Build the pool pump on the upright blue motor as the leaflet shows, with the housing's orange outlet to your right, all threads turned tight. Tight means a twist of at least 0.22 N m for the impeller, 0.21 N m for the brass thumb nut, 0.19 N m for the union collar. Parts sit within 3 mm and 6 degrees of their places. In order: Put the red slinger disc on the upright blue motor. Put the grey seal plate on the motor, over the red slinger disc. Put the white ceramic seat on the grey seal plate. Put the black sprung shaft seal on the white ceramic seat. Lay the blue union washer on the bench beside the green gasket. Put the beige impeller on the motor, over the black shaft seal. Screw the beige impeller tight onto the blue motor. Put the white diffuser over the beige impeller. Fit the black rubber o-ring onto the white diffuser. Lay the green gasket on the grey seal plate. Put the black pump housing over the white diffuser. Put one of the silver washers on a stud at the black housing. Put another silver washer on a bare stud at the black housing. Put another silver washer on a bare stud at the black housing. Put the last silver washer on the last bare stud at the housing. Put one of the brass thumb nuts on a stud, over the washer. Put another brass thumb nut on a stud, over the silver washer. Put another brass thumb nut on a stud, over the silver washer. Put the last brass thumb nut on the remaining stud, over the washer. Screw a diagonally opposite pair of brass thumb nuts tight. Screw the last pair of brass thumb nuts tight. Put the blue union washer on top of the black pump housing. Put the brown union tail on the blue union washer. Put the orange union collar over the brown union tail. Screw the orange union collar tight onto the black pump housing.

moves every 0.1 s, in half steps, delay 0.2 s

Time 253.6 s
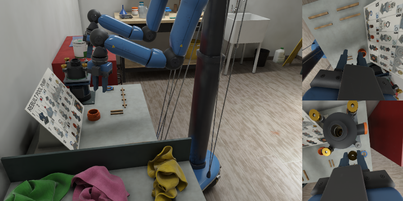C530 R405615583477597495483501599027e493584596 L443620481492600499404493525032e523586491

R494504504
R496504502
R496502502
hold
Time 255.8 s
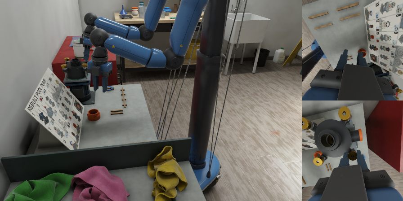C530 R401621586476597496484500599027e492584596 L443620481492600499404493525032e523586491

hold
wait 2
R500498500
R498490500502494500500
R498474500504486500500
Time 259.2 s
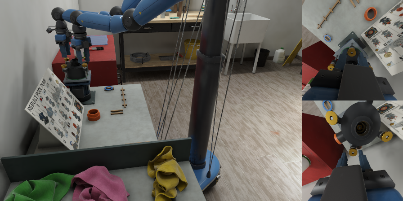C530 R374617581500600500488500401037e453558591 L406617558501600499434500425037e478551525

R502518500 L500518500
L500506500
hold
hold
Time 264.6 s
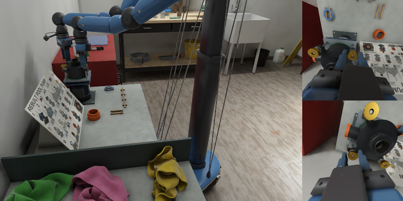C530 R374622581500600500578500437035e453558591 L406622558500600500529500404036e478550525

R500498500500384500500 L500498500500384500500
R502500500500384500500 L500498500500384500500
R502500500500384500500 L502500500500384500500
R500498500500384500500 L502500500500384500500
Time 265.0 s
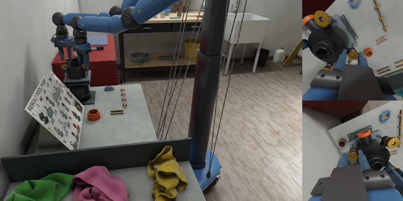C530 R374622581500600500598500520035e453558591 L406622558500600500592500461036e478550525

R500498500500384500500 L502500500500384500500
R500500500500384500500 L500500500500384500500
R500500500500384500500 L500500500500384500500
R500498500500384500500 L500498500500384500500
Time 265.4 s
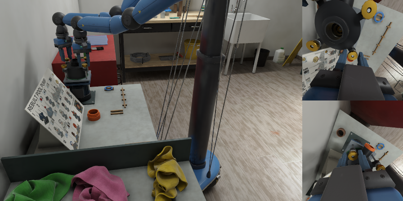C530 R374622581500600500546500589035e453558591 L406622558500600500588500547036e478551525

R502498500500384500500 L502498500500384500500
R502500500500384500500 L502500500500384500500
R502500500500384500500 L500500500500384500500
R500498500502384500500 L500498500500384500500
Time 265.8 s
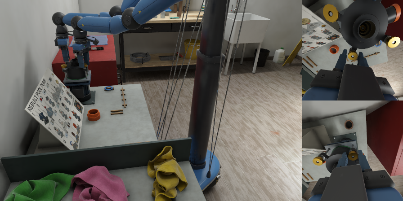C530 R374622581500600500461500592035e453558591 L406622558500600500519500598036e478551525

R500498500502384500500 L500498500500384500500
R500500500500384500500 L500500500500384500500
R500500500500384500500 L500500500500386500500
R500500500500384500500 L502498500500384500500
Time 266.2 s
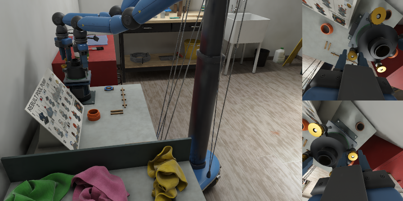C530 R374622581500600500401500517035e453558591 L406622558500600500428500570036e478550525

R502498500500386500500 L502498500500384500500
R502498500500386500500 L500500500500384500500
R500500500500384500500 L500500500500384500500
R500500500500384500500 L500498500500384500500
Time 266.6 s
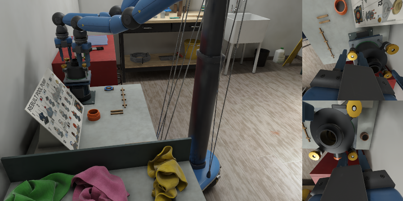C530 R374622581500600500424500435035e453558591 L406622558500600500401500488036e478550525

R500498500500384500500 L500500500500386500500
R502498500500410500500 L500500500500410500500
R502500500500458500500 L502498500500458500500
hold
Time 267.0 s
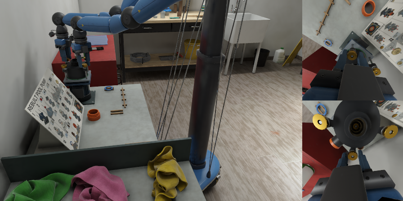C530 R374622581500600500484500401035e453558591 L406622558501600500431501428036e477550525

hold
R500498500 L500500500
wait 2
R500500500500500500479 L500500500500500500479
hold
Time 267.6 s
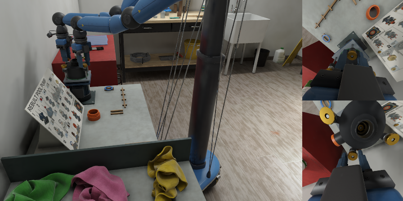C530 R374622581500600500488500401035e453558591 L406622558501600500434500425036e477550525

hold
L502498500
hold
hold
R500498500500526500500 L500498498500526502500
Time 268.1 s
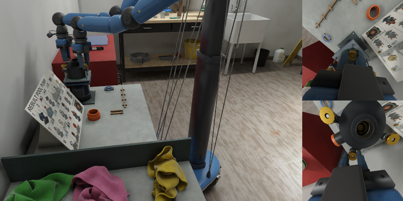C530 R374622581500600500488500401027e453558591 L406622558501600500434501425028e477550525

R500498500500572500500 L500498498500572502500
R500498500500604500500 L500498498498604500500
R500498500500614500500 L500498498498616500500
R500498500500616500500 L500498498500618502500
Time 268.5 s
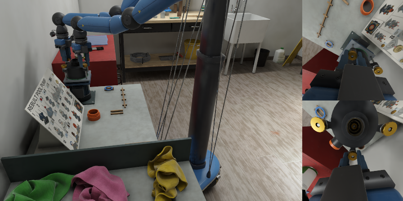C530 R374622581500600500444500417027e453558591 L406622558501600500407501463028e478550525

R500498500500618500500 L500498498500616502500
R500498500500616502500 L500498498500616500500
R500498500500616502500 L500498498500616500500
R500498500500616500500 L500498498500616502500
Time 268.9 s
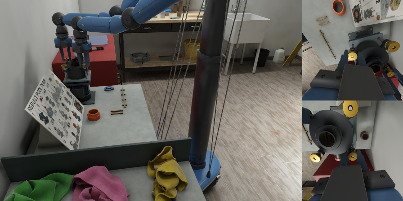C530 R374622581500600500400500502027e453558591 L406622558500600500418500558028e478550525

R500498500500616500500 L500498498500616500500
R500498500500616500500 L500498498500616500500
R500498500500616500500 L500498498500616500500
R500498500500616500500 L500498498500616500500
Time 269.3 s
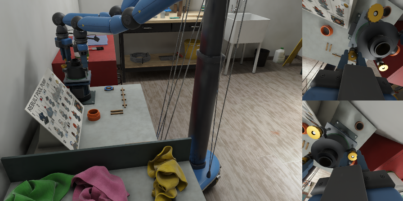C530 R374622581500600500438500579027e453558591 L406622558500600500493500600028e478551525

R500498500500616500500 L500498498500616500500
R500498500500616500500 L500498498500616500500
R500498500500616500500 L500498498500616500500
R500498500500616500500 L500498498500616500500
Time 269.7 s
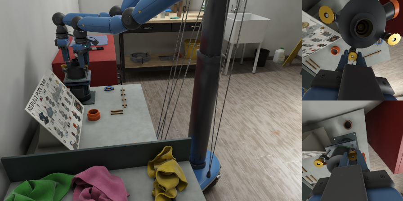C530 R374622581500600500521500598027e453558591 L406622558500600500573500568028e478551525

R500498500500616500500 L500498500500616500500
R500498500500616500500 L500498500500614500500
R500498500500616500500 L500498498500616500500
R500498500500616500500 L500498498500616500500
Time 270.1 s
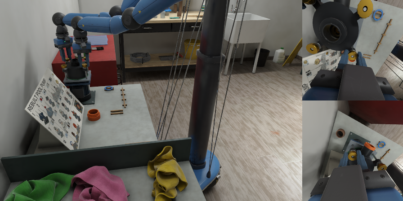C530 R374622581500600500584500555027e453558591 L406622558500600500600500498028e478551525

R500498500500616500500 L500498498500616500500
R500498500500616500500 L500498498500616500500
R500498500500616500500 L500498498500616500500
R500498500500616500500 L500498498500616500500
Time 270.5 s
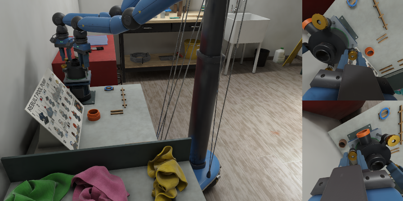C530 R374622581500600500591500459027e453558591 L406622558500600500553500415028e478551525

R500498500500616500500 L500498498500616500500
R500498500500590500500 L500498498500590500500
R500498500500542500500 L500498498500542500500
hold
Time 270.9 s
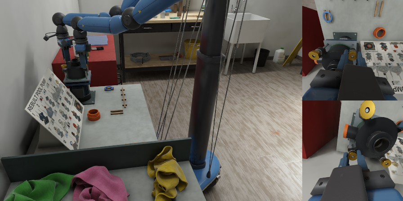C530 R374622581500600500544500410027e453558591 L406622558500600500486500401028e478550525

hold
R500498500500500500510 L500498498500500500510
R500498500500500500508 L500498498500500500508
hold
hold
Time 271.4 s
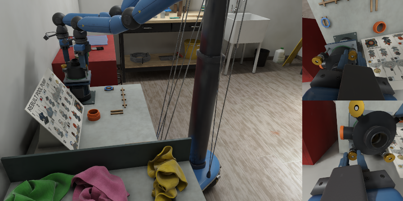C530 R374622581500600500540500408027e453558591 L406622558500600500481500402029e478550525

hold
hold
R502500500500492500500 L502500502498492500500
R502500500500450500500 L502500502500450500500
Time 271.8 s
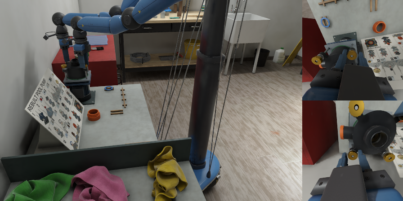C530 R374622581500600500540500408035e453558591 L406622558500600500481500402036e478550525

R502500500500406500500 L500498500500406500500
R502500500500388500500 L500498498500388500500
R500500500500386500500 L500500500500384500500
R500498500500384500500 L502500500500384500500
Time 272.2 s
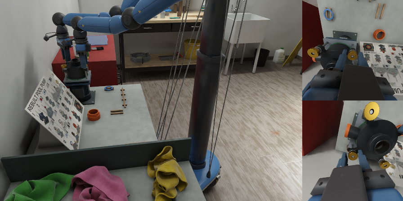C530 R374622581500600500584500446035e453558591 L406622558500600500539500408036e478550525

R500498500500384500500 L500498500500386500500
R502500500500384500500 L500500500500384500500
R502500500500384500500 L500500500500384500500
R500498500500384500500 L502498500500384500500
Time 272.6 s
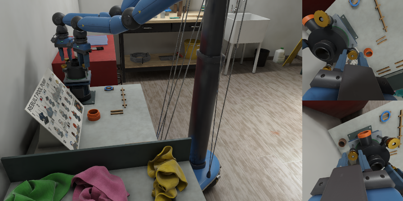C530 R374622581500600500598500520035e453558591 L406622558500600500592500461036e478550525

R500498500500386500500 L502498500500384500500
R500498500500384500500 L500500500500384500500
R502500500500384500500 L500500500500384500500
R500500500500384500500 L500500500500384500500
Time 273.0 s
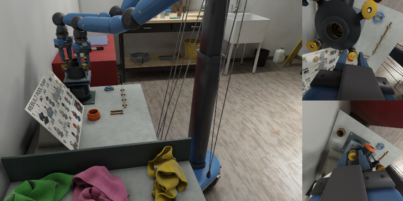C530 R374622581500600500536500593035e453558591 L406622558500600500582500557036e478551525

R500500500500384500500 L502500500500384500500
R500498500500384500500 L500498500500384500500
R502498500500384500500 L500498500500384500500
R502498500500384500500 L500498500500384500500
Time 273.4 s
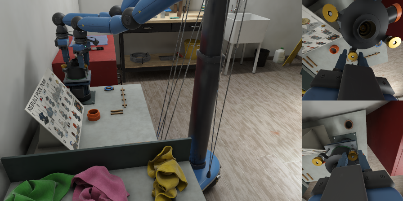C530 R374622581500600500461500592035e453558591 L406622558500600500519500598036e478550525

R500500500500384500500 L502500500500386500500
R500500500500384500500 L502500500500384500500
R500498500500384502500 L500500500500384500500
R500498500500384502500 L500498500500384502500
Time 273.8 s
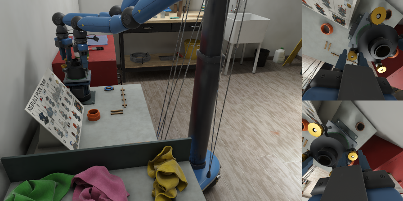C530 R374622581501600500404501528035e453557591 L406622558500600499437500577036e478550525

R502500500502384500500 L500498500500384502500
R502500500502384500500 L502500500500384500500
R500500498500384500500 L500500500500384500500
R500500500500384500500 L500500500500384500500
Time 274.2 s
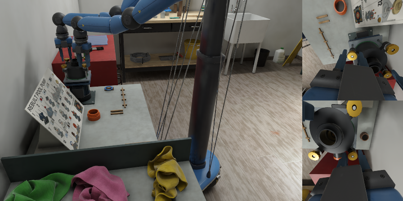C530 R374622581500600500418500443035e453558591 L406622558500600500400500500036e478550525

R500498500500392500500 L500498500500392500500
R502498500500434500500 L500498500500432500500
R502498500500478500500
hold
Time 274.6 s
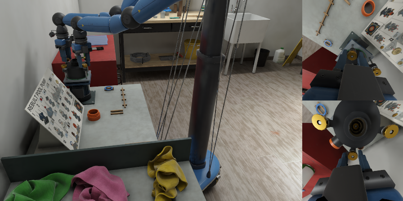C530 R374622581500600500484500401035e453558591 L406622558500600500431500427036e477550525

R500500500
hold
R500500500500500500479 L502500500500500500479
hold
hold
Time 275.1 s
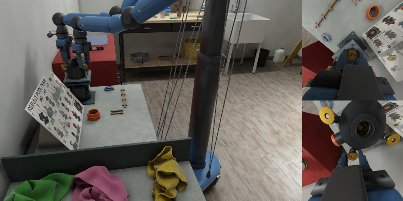C530 R374622581500600500488500401035e453558591 L406622558500600500434500425036e477550525

hold
hold
R500498500
R500498500500508500500 L500498498500508500500
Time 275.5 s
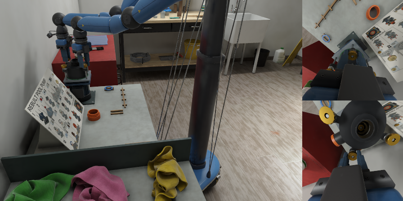C530 R374622581500600500488500401027e453558591 L406622558501600500434500425028e478550525

R500498500500548500500 L500498498500548500500
R500498500500592500500 L500498498500592500500
R500498500500612500500 L500498500500612500500
R500498500500616500500 L500498500500618500500
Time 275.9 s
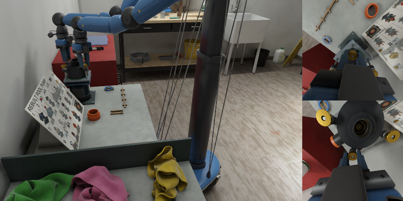C530 R374622581500600500463500407027e453558591 L406622558501600500417500444028e478550525

R500498500500616500500 L500498500500616500500
R500498500500616502500 L500498500500616500500
R500498500500616502500 L500500500500616500500
R500498500500616500500 L500498498500616500500
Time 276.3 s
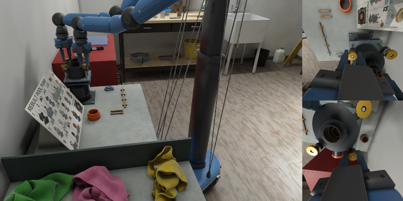C530 R374622581500600500405500469027e453558591 L406622558500600499404500528028e478550525

R500498500500616500500 L500498498500616500500
R500498500500616502500 L500498498500616500500
R500498500500616502500 L500498498500616500500
R500498500500616500500 L500498498500616500500
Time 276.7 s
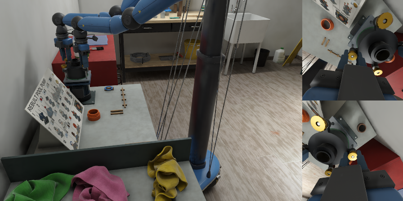C530 R374622581500600500416500554027e453558591 L406622558499600500461500592028e478551525

R500498500500616500500 L500498498500616500500
R500498500500616500500 L500498498500616500500
R500498500500616500500 L500498498500616500500
R500498500500616500500 L500498498500616500500
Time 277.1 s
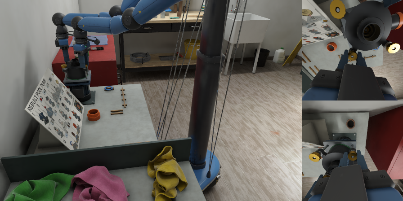C530 R374622581500600500488500599027e453558591 L406623558499600500546500589028e478551525

R500498500500616500500 L500498498500616500500
R500498500500616500500 L500498498500616500500
R500498500500616500500 L500498498500616500500
R500498500500616500500 L500498498500616500500
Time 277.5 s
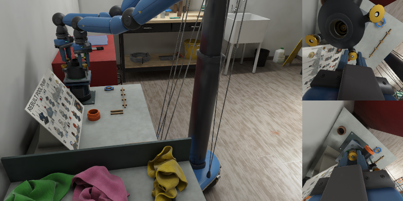C530 R374622581500600500569500572027e453558591 L406623558500600501598500520028e478551525

R500498500500616500500 L500498498500616500500
R500498500500616500500 L500498498500616500500
R500498500500616500500 L500498498500616500500
R500498500500616500500 L500498498500614500500
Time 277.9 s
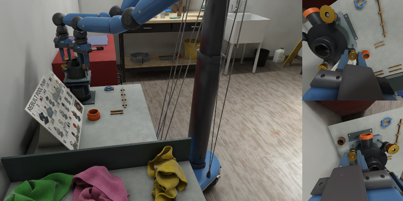C530 R374623581500600500600500492027e453558591 L406623558500600501577500437028e478550525

R500498500500616500500 L500498498500616500500
R500498500500608500500 L500498498500608500500
R500498500500566500500 L500498498500566500500
R500498500500524500500 L500498498500524500500
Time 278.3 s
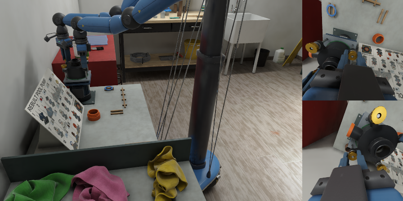C530 R374623581500600500558500418027e453558591 L406623558501600500501500400028e478550525

hold
hold
R500498500500498500510 L500498498500498500510
R500498500500498500508 L500498498500498500508
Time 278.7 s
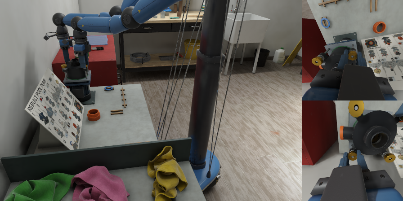C530 R374623581500600500540500408027e453558591 L406623558501600500481500402028e478550525

hold
hold
hold
hold
R502500500500492500500 L500500502500492500500
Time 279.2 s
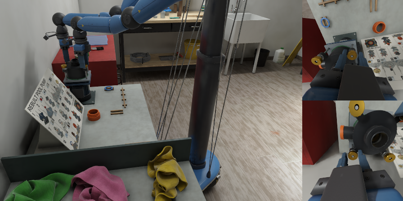C530 R374622581500600500540500408035e453558591 L406622558501600500482500402036e477550525

R502500500500452500500 L500500502500450500500
R502500500500408500500 L502500502500408500500
R502500500500388500500 L502500500500388500500
R500498500500384500500 L500498500500384500500
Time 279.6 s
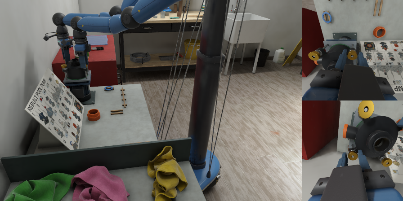C530 R374622581500600500570500429035e453558591 L406623558501600500518500402036e477550525

R500498500500384500500 L500498500500384500500
R500498500500384500500 L500500500500384500500
R502500500500384500500 L502500500498384500500
R500500500500384500500 L502500500498384500500
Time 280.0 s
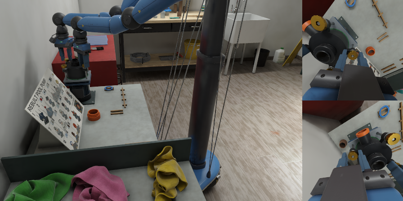C530 R374622581500600500600500509035e453558591 L406623558500600501588500452036e478550525

R500500500500384500500 L500500500500384500500
R500498500500384500500 L500498500500386500500
R502498500500384500500 L500498500500386500500
R502498500500384500500 L500500500500384500500
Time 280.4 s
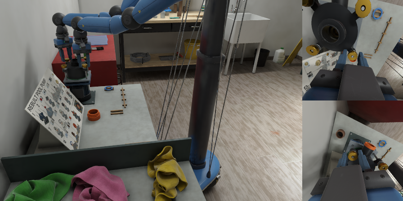C530 R374622581500600500556500583035e453557591 L406623558500600500593500537036e478550525

R500500500500384500500 L500500498500384500500
R500500500500384500500 L500498500500384500500
R500498500500384502500 L502498500500384500500
R502498500500384502500 L502498500500384500500
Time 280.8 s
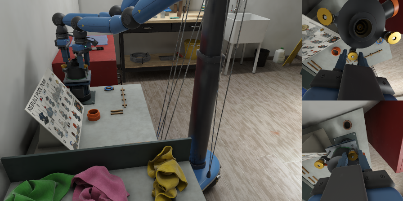C530 R374623581501600500471500596035e453557591 L406623558500600500530500595036e478550525

R502500500500386500500 L502500500500384500500
R500500500502384500500 L500500500500384500500
R500498500502384500500 L500500500500384500500
R500500498500384500500 L500498500500384500500
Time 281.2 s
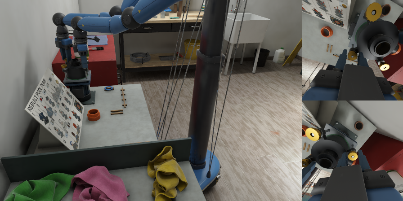C530 R374622581500600500408500538035e453558591 L406623558500600500445500584036e478550525

R500500498500384500500 L500498500500384500500
R502498500500384500500 L500500500500384502500
R502498500500384500500 L502500500500384502500
R500500500500384500500 L502500500500384500500
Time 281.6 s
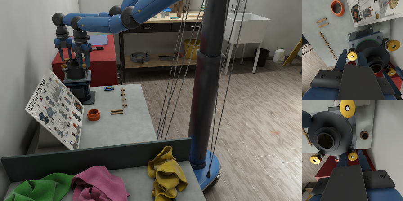C530 R374622581500600500412500453035e453558591 L406623558500600500401500511036e478550525

R500500500500384500500 L500498500500384500500
R500498500500392500500 L500498500500392500500
R500498500500434500500 L500500500500434500500
R500500500500478500500 L500500500500478500500
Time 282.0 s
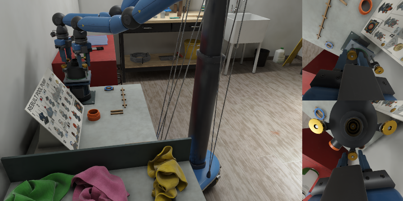C530 R374622581500600500478500402035e453558591 L406622558500600500427500432036e478550525

hold
hold
R502498500500500500479 L502500500500500500479
hold
hold
